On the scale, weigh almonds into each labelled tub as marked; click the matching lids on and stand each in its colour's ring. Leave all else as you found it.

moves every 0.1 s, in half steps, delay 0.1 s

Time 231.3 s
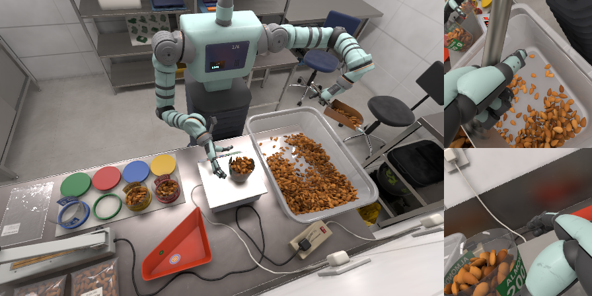C556 R519668349591537479478500403080t513472593i518605593m504606595e442688430 L623652416520598508589478541000t558423568i519462548m505463545e642614491

R525510495t500502502e507498483
R525510495t500501501i500498501m500498501e509496482
R525508495i500499500m500499500e507494479
R523508494e509496482
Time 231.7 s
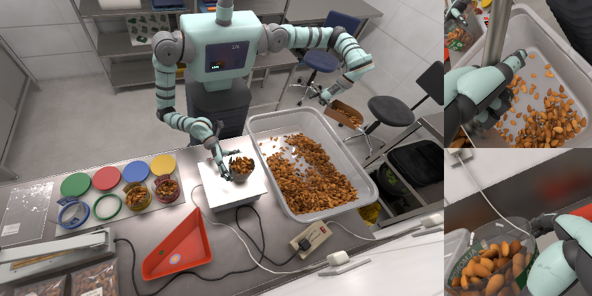C556 R526672347591537479478500403080t513475595i518603595m504603597e443687427 L623652416520598508589478541000t558423568i519462548m505463545e642614491

R513504498e509498491
Rm500501500e504500497
hold
hold
Rt500503502i500499501m500497502
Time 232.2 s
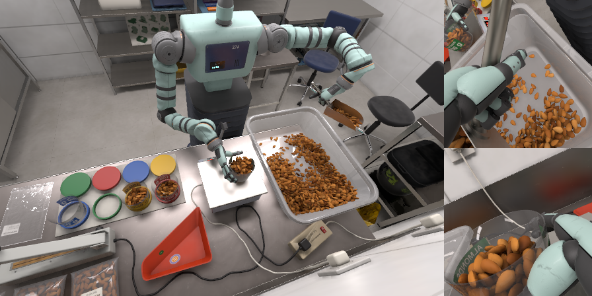C556 R529673347591537479478500403080t513475595i518603595m504604597e445687425 L623652416520598508589478541000t558423568i519462548m505463545e642614491

Rt500507505i500494505m500491506
Rt500512507i500490507m500487508
Ri500489508m500488507
Rt500501500i500487506m500488503
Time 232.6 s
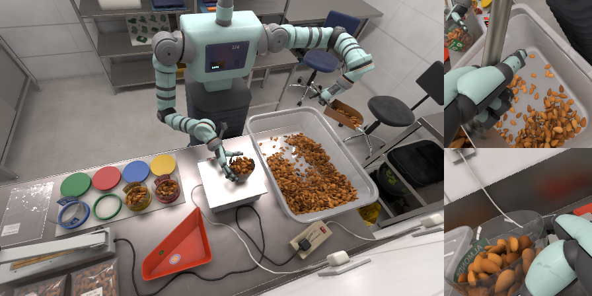C556 R529673347591537479478500403080t513480599i518598599m504597602e445687425 L623652416520598508589478541000t558423568i519462548m505463545e642614491

Rt500496497i500498500m500501499
Rt501499498m500503498
Rt500500499i499501498
Rt500508504i499494503m500496502
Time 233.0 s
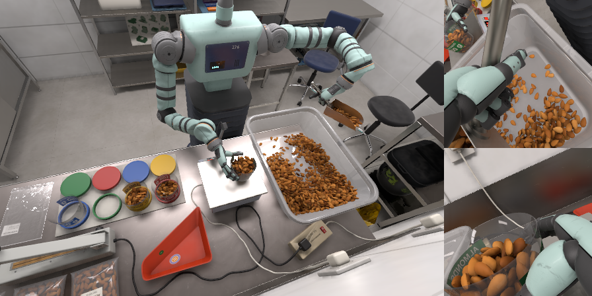C556 R529673347591537479478500403080t513482598i518592602m504592603e445687425 L623652416520598508589478541000t558423568i519462548m505463545e642614491

Rt500508504
Rt500500501i500501501m500497502
Rt500493496i500504498m500496501
Rt500498498i500499500m500498500
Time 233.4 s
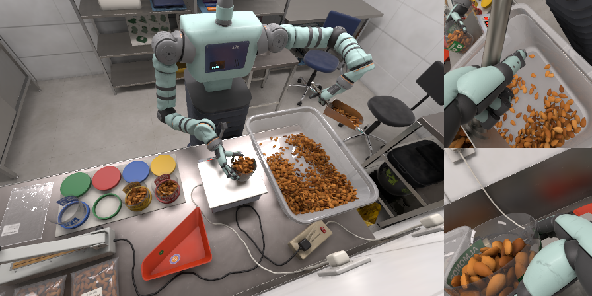C556 R529673347591537479478500403080t512485601i517590604m504588605e445687425 L623652416520598508589478541000t558423568i519462548m505463545e642614491

Rt500507502i500491503m500493500
Rt500515505i500488504m500493500
hold
Rm500494500
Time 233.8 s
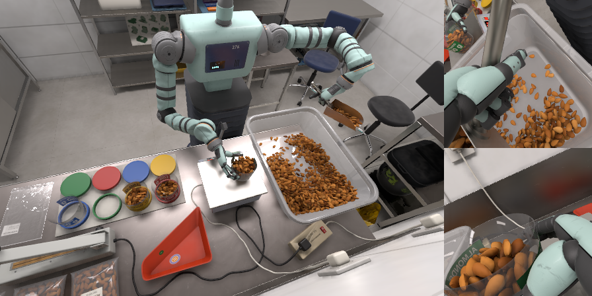C556 R529673347591537479478500403080t512485600i517587605m504585605e445687425 L623652416520598508589478541000t558423568i519462548m505463545e642614491

Rt501510503
Ri500492502
hold
Rt499507501
